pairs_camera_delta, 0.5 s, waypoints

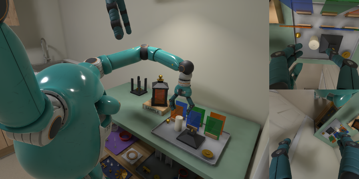R -32 -145 379, 25 90 37, 2 -38 92, 126, tips 0 -75 146, 12 74 147, -12 74 147. L 250 111 841, 0 92 38, 74 26 -62, 63, tips 0 41 145, 12 -40 147, -12 -40 147. Base. Camera 561, 0 -92 -38

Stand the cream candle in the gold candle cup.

R: position x=+0 y=+0 z=+0 | L: position x=+0 y=+57 z=+23 rotation rx=+0.1 ry=+0.0 rz=+0.1 grip=-19 thumb thumb_x=+0 thumb_y=-10 thumb_z=+0 index index_x=+0 index_y=+10 index_z=+0 middle middle_x=+0 middle_y=+10 middle_z=+0 | base forward=+0 left=+0 turn_left=+0.0
